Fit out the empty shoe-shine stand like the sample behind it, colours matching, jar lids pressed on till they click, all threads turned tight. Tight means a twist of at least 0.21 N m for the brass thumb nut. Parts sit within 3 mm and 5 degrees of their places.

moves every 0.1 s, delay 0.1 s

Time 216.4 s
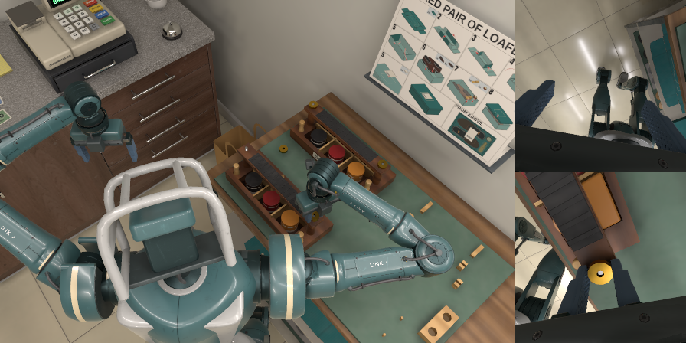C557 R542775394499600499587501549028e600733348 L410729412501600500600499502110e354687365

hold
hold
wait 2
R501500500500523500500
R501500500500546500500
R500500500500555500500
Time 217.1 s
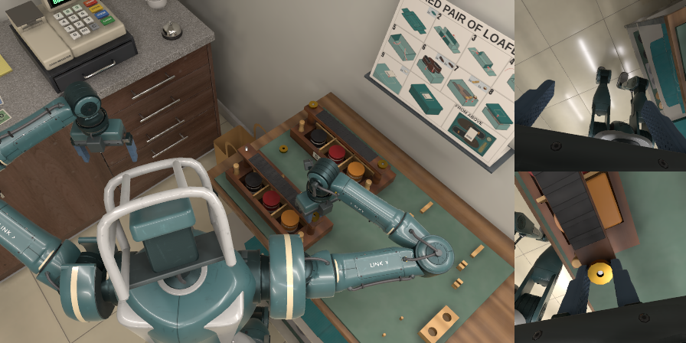C557 R542775394499600500595501531027e600733347 L410729412501600500600499502110e354687365

R500500500499556500500
R500500500499555500500
R500500500500555499500
R500500500500555499500
R500500500499555500500
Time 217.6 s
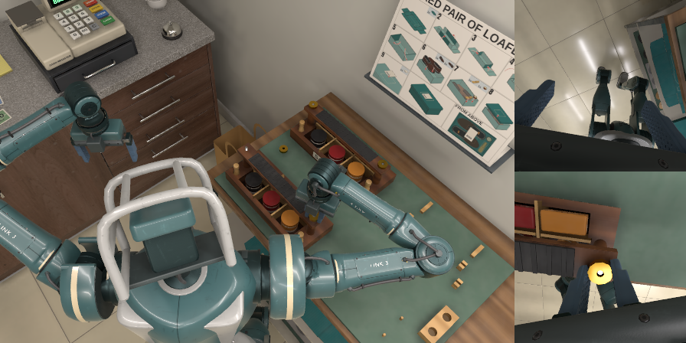C557 R542775394499600500574500433027e600733347 L410729412501600500600499502110e354687365

R500500500499555500500
R500501500499555500500
R500501500499556500500
R500501501499556499500
R500501501499555500500
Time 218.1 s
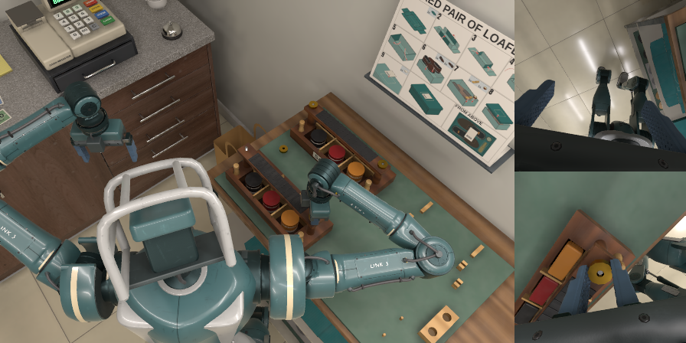C557 R542775393499600500479500402027e600733347 L410729412501600500600499502110e354687365

R500501501499555500500
R500501501499555500500
R500501501500555500500
R500501501500556500500
R500501501500556500500
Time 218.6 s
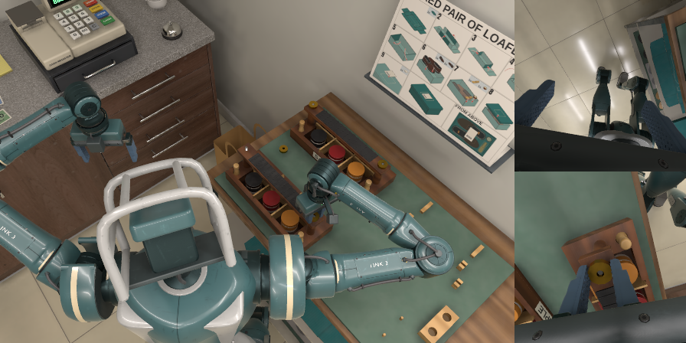C557 R542775393499600500409499459027e600734347 L410729412501600500600499502110e354687365

R500501501500555500500
R500501501499555500500
R500501501499555500500e500497500 Le500501500
R500501501500556500500
R500501501500557499500
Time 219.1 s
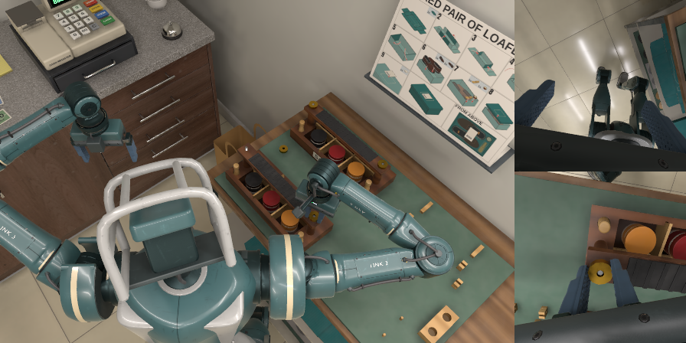C557 R542775393499600499418500558027e600733347 L410729412501600500600499502110e354687365

R501501501499556499500
R501501501499555500500
R501501501499547500511
R501501501499509500500
R500500500500467500500
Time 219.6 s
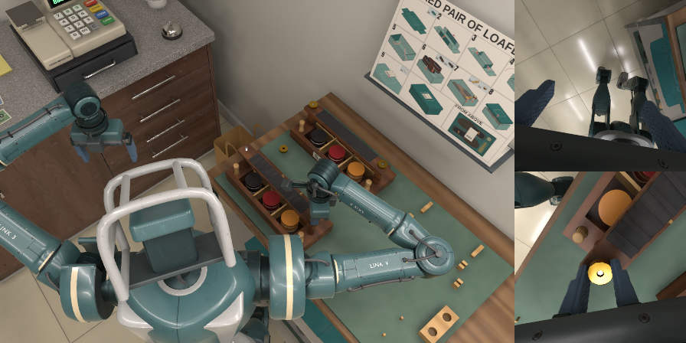C557 R542775394499600500506500600031e600733347 L410729412501600500600499502110e354687365

R500500499500448500500
R500500499500445500500
R500500500500445500500
R500500501500445500500
R500500501500445500500
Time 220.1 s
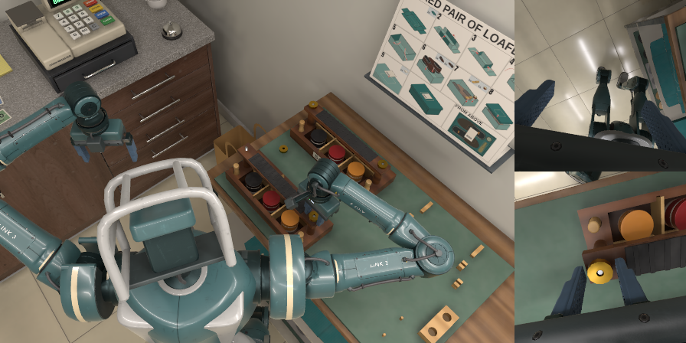C557 R542776394499600499429500571038e600733347 L410729412501600500600499502110e354687365

R500500500501445501500
R500500500501445501500
R500500499500445500500
R500500500500445500500
R500500500500445500500
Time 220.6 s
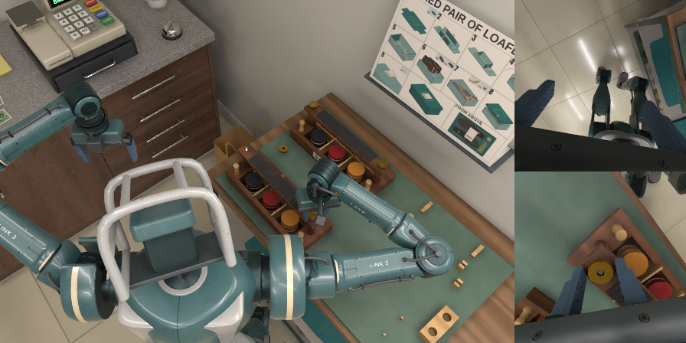C557 R542776394500600499407499464038e600734348 L410729412501600500600499502110e354687365

R500500500500445500500
R500500500500444501500
R500500500500444501500
R500500500500445500500
R500500500500445500500e500496499 Le500500499
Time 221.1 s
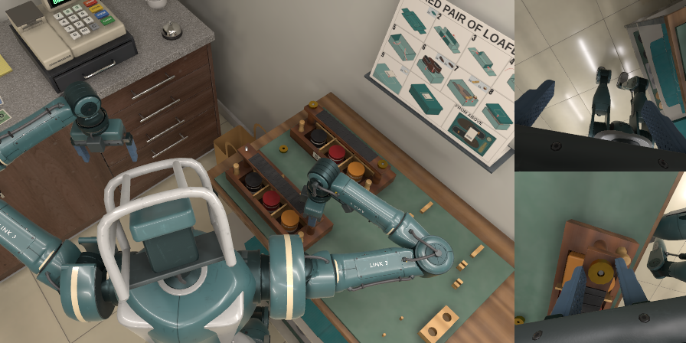C557 R542776394499600499475499403038e600734348 L410729412501600500600499502110e354687365

R500500500500445501500
R500499500501442501500
R500500500500444500500
R500500500500445500500
R500500500500445500500
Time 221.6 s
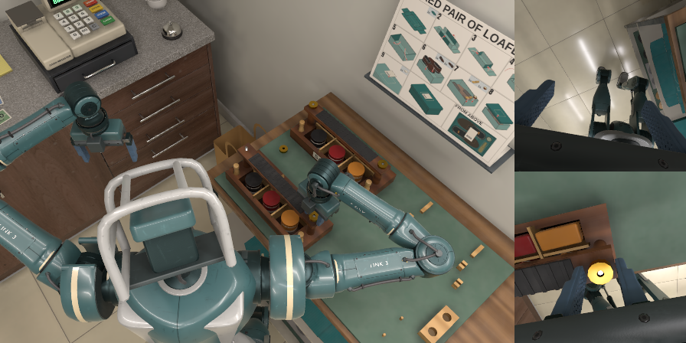C557 R542775394500600499578500437038e600733347 L410729412501600500600499502110e354687364

R500500500500445500500
R500500500500444501462
R500500500500444501500
R500500500500449500500
R500501500500468500500
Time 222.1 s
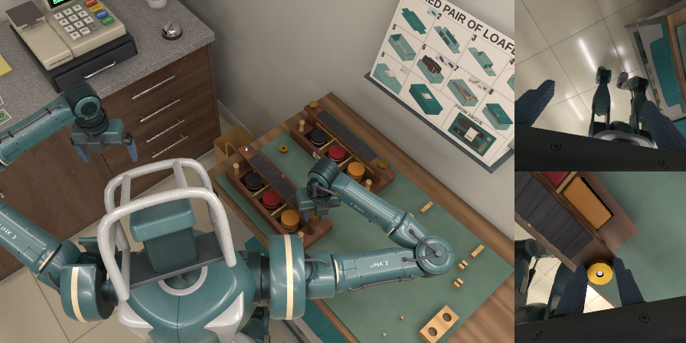C557 R542775394499600499596501526030e600733347 L410729412501600500600499502110e354687364

hold
hold
hold
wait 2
R501501500500523499500
R501501500500547499500
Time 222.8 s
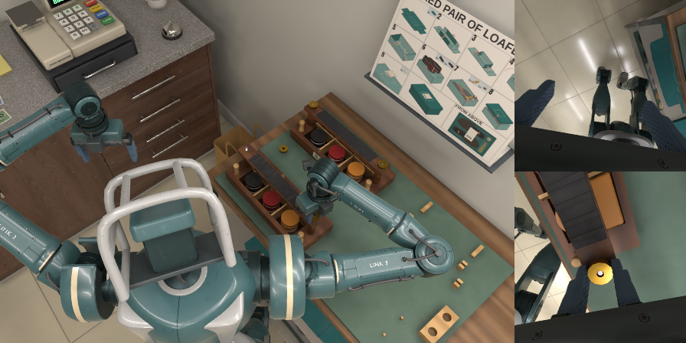C557 R542775394499600499585501552029e600733347 L410729412501600500600499502110e354687364

R501501500500555500500
R500501500500555500500
R500501500500555499500
R500501500500555499500
R500501500499555500500
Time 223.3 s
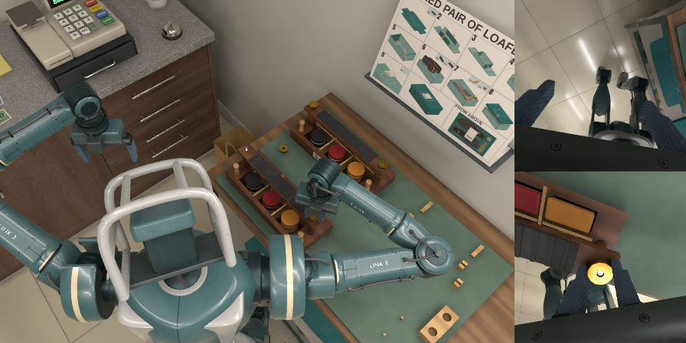C557 R542776394499600500587500450029e600733347 L410729412501600500600499502110e354687364

R500501500499556500500
R500501500500556499500
R500501500500553499500
R499501500500539500500
R499501501500526500500
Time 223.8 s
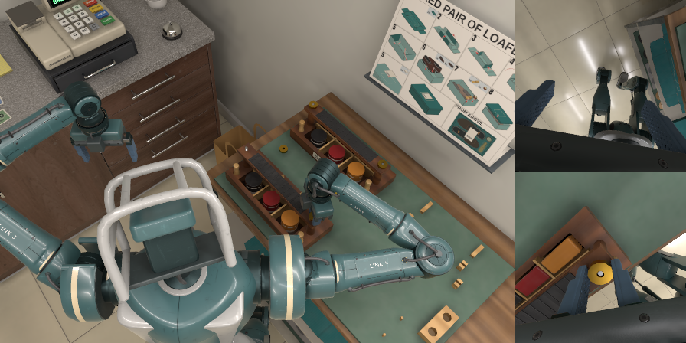C557 R542776394499600500511500401029e600734347 L410729412501600500600499502110e354687364

R499501501500519500500
R499501501500518500500
R499501501500518500500
R499501501500521500500
R499501501500534500500
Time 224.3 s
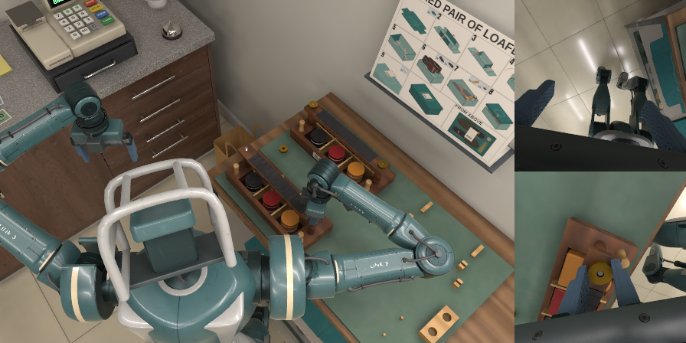C557 R542776393500600500467500406029e600734347 L410729412501600500600499502110e354687364

R499501501500547500500
R499501501500553500500
R500501501500555500500e500498499
R500501501500556500500
R500501502500555500500
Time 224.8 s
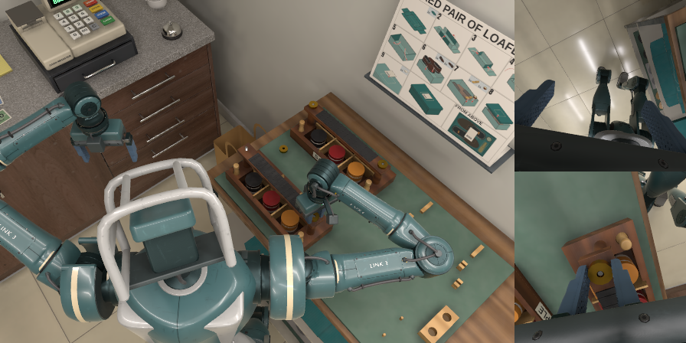C557 R542776393500600499405499469029e600733347 L410729412501600500600499502110e354687364

R500501502500555500500
R500501502500555500500
R500501502500555500500
R501501501500556500500
R501501501500556499500
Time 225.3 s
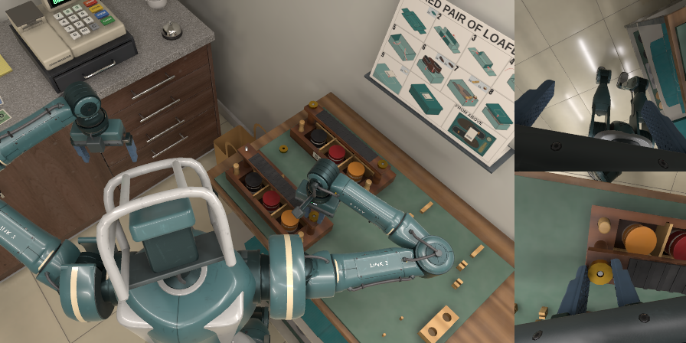C557 R542776393499600499419500558029e600733347 L410729412501600500600499502110e354687365

R501501501500555499500
R501501501500555499500
R501501501500548499510
R501501501500509500500
R501501501500467500500
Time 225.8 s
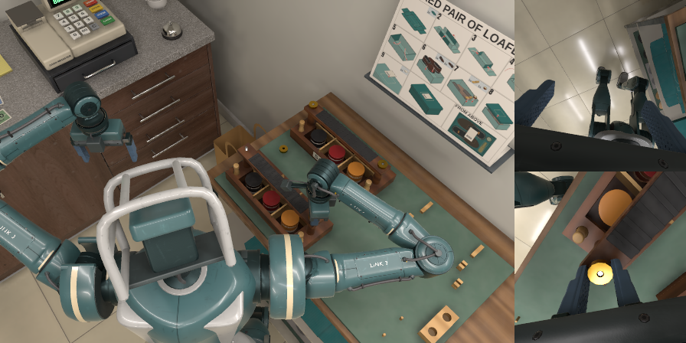C557 R542776394499600500507500600035e600734347 L410729412501600500600499502110e354687365

R500500500500448500500
R499499500500445500500
R500500500500445500500e500496499 Le500501500
R500500500500445500500
R500499500500442501500
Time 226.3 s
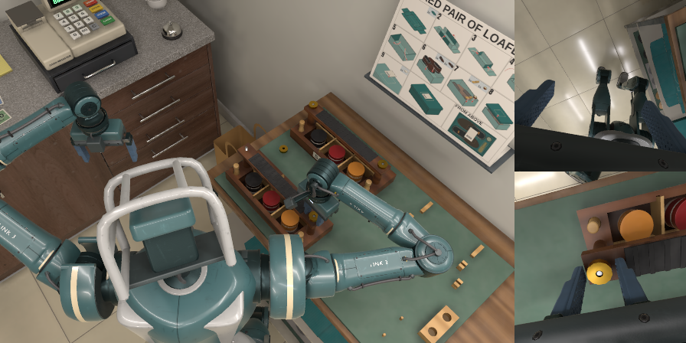C557 R542776394500600499424500565039e600733348 L410729412501600500600499502110e354687365

R500500499500443501500
R501501500501445501500
R500500500501445500500
R500500500500445500500
R500500500500445500500
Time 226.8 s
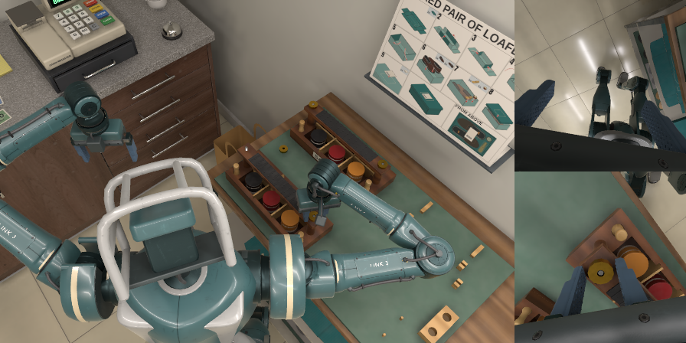C557 R542776394499600500403499474039e600733347 L410729412501600500600499502110e354687365

R500500500500445500500
R500500500500445500500
R500500500500445501500
R500500500500445501500
R500500500501445500500
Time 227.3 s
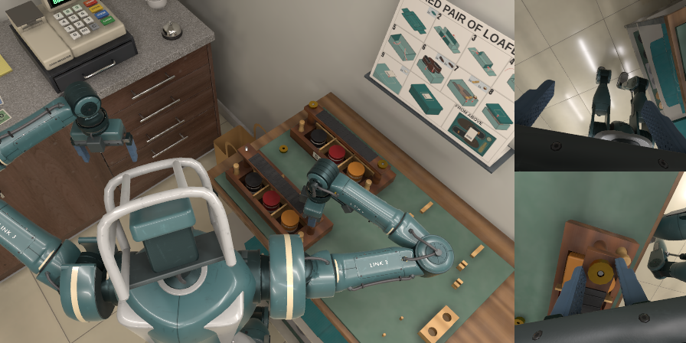C557 R542776394499600499474499403039e600733347 L410729412501600500600499502110e354687365

R500500500501445500500
R500500500500445500500
R500500500500445500500
R500500500500445501500
R500500500500445501500
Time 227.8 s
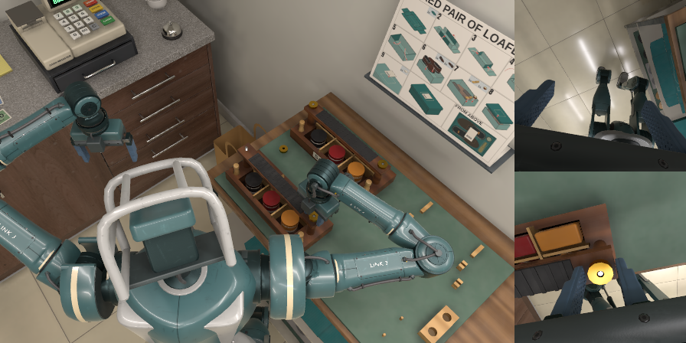C557 R542776394500600500571500429039e600733347 L410729412501600500600499502110e354687365

R500500500500444500500
R500500500500445500462
R500500500500445500500
R500500500500448500500
R500500500500468500500
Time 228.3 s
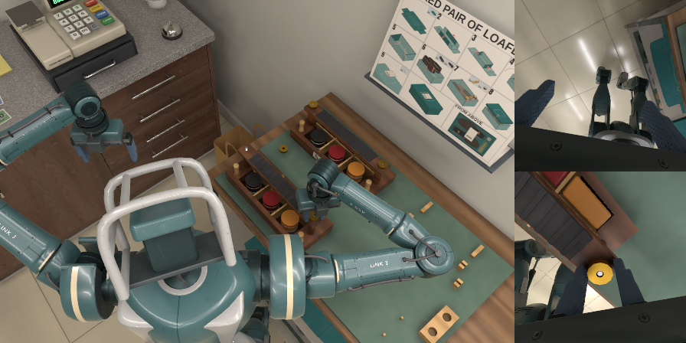C557 R542776394499600499594501535030e600734348 L410729412501600500600499502110e354687365

R500500500500489500500
hold
hold
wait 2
R500500500500523500500
R500500500500547500500
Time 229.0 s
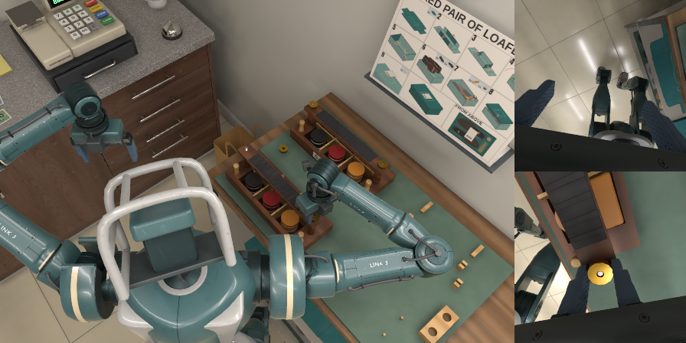C557 R542776394499600499587501549029e600734348 L410729412501600500600499502110e354687365

R500500500500555499500
R500500500500555499500
R500500500500555499500
R500500500500555499500
R500500500499555500500
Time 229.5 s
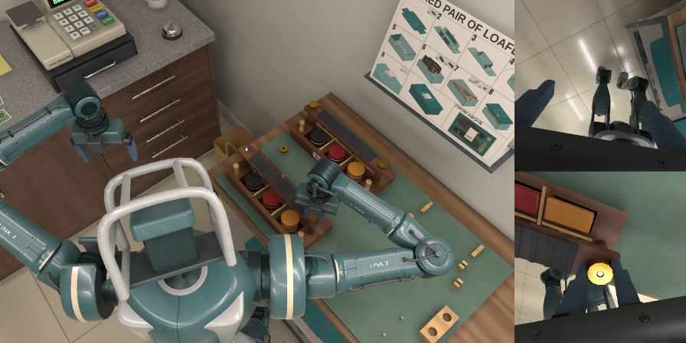C557 R542776394499600500586501450029e600734347 L410729412501600500600499502110e354687365

R500500500499555500500
R500500500499555499500
R500500500499556499500
R500500500499555500500
R500500501500555500500
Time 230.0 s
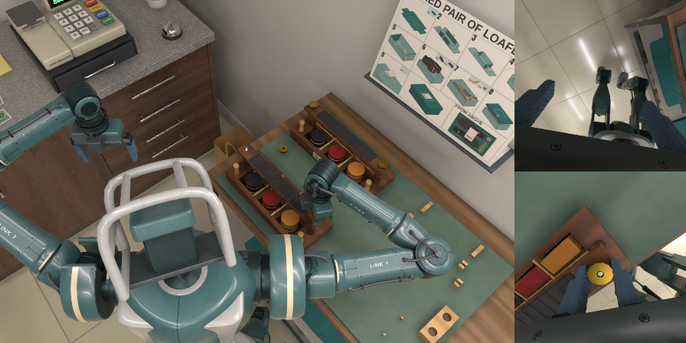C557 R542776394499600500500500400029e600734347 L410729412501600500600499502110e354687365

R500500501499555500500
R500500501499555500500
R500500501499556500500
R500500501500556500500
R500500501500555500500
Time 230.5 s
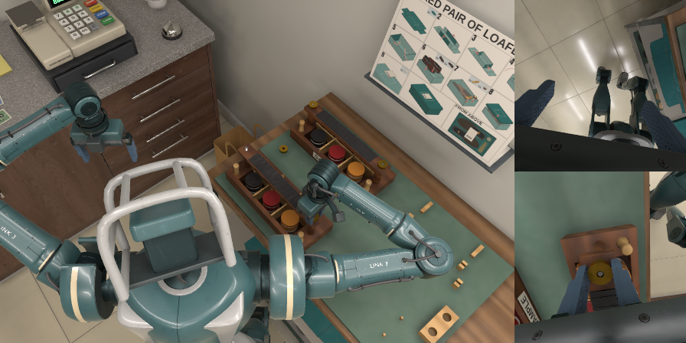C557 R542776393499600499419499441029e600734347 L410729412501600500600499502110e354687365

R500500501500555499500
R500500501500556499500
R500500501500556499500
R500500501500555499500
R500500501499555500500
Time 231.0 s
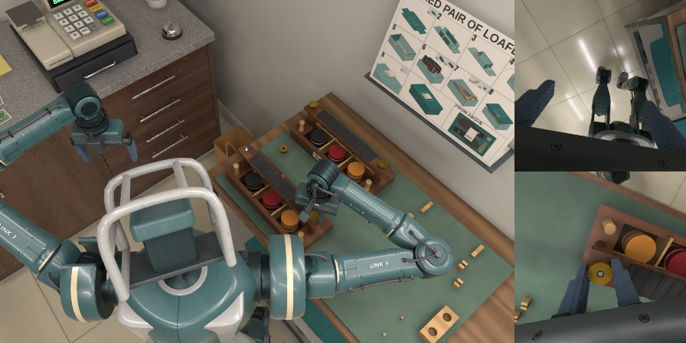C557 R542776393499600500409499541029e600734347 L410729412501600500600499502110e354687365

R501500501499555500500
R501500501499555499500e501498501
R501500501499555499500
R501501501500548499510
R501500501500509499500
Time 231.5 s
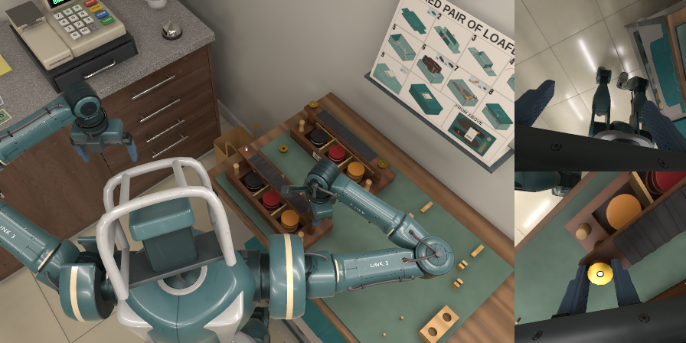C557 R542776394499600500489500599029e600734347 L410729412501600500600499502110e353687365

R500500500499467500500
R500500500500449500500
R500500500500445500500
R500500499500445500500
R500500500500445501500
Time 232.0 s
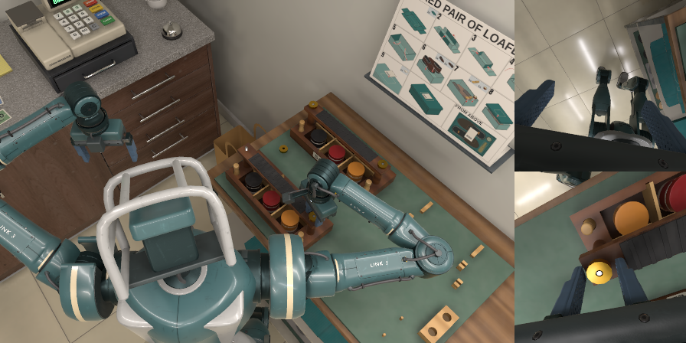C557 R542776394499600499445500584039e600734348 L410729412501600500600499502110e353687365

R500500500500445501500
R500500500500445500500
R500500500501444500500
R500500500501445500500
R500500500500445500500
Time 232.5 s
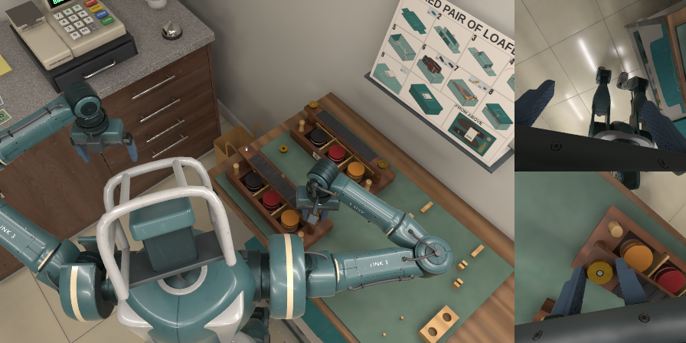C557 R542776394499600500401499484039e600734347 L410729412501600500600499502110e353687365

R500500500500445500500
R500500500500445501500
R500500500500445501500
R500500500500445500500
R500500500500444500500
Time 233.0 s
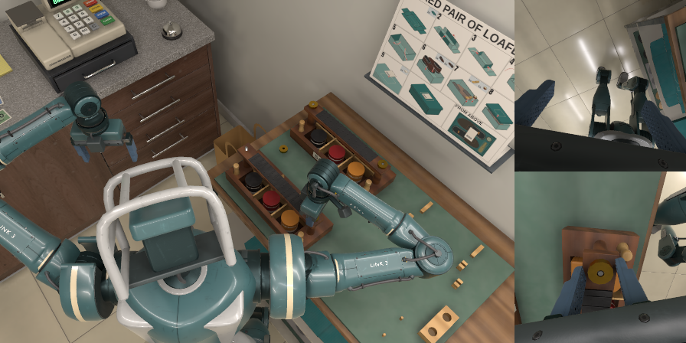C557 R542776394499600499464499407039e600735348 L410729412501600500600499502110e353687365

R500500500500444500500e500496499 Le500501500
R500500500500445501500
R500500500500445501500
R500501500500445500500
R500500500501445500500
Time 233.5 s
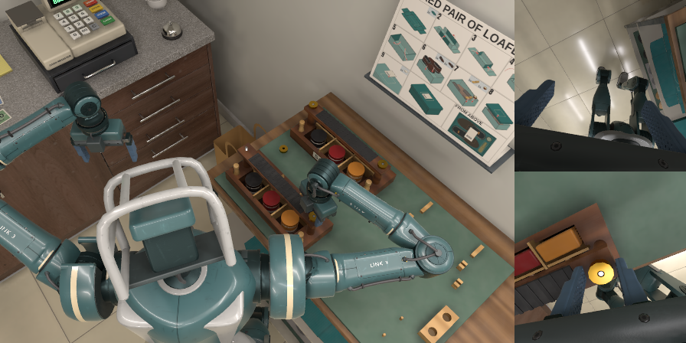C557 R542776394499600499555500416039e600734347 L410729412501600500600499502110e353687365

R500500500500445500461
R500500500500445500500
R500500500500449501500
R500500500500468501500
R500500500500488500500
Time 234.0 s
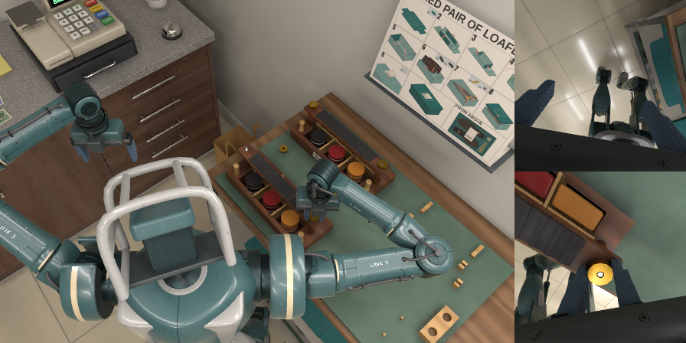C557 R542776394499600499600501509029e600734347 L410729412501600500600499502110e353687365

hold
hold
hold
hold
R500500500500522500500
R500500500500544500500
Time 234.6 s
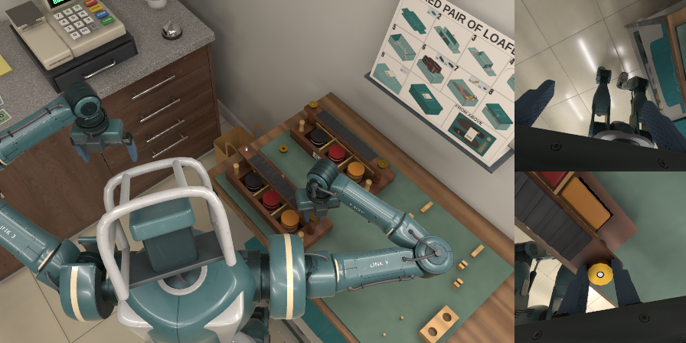C557 R542776394499600499600501500029e600734347 L410729412501600500600499502110e353687365

R500500500500551500500
R500500500500551500500
R500500500500551500500
R500500500499551500500
R500500500499551500500
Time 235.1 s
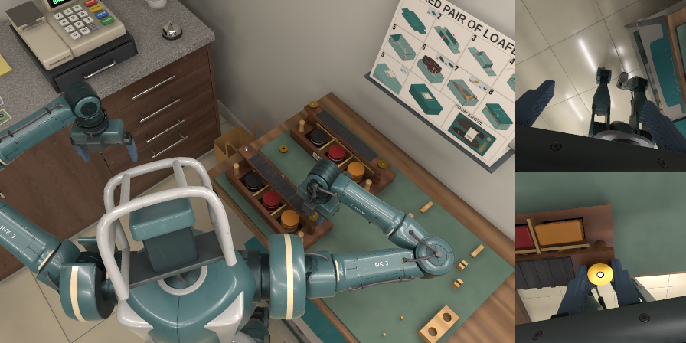C557 R542776394499600500557500418029e600734347 L410729412501600500600499502110e353687365

R500500500499551499500
R500500500499551499500
R500500500499551499500
R500499501500551500500
R500499501500551500500
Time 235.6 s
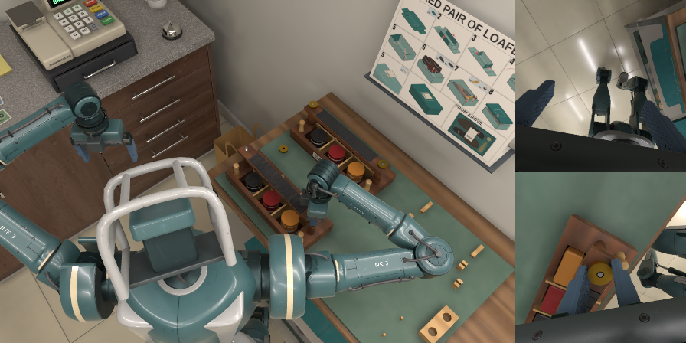C557 R542776393499600500465499406029e600734347 L410729412501600500600499502110e353687365

R500500500500496500500
hold
hold
hold
hold
R500500500500505500500
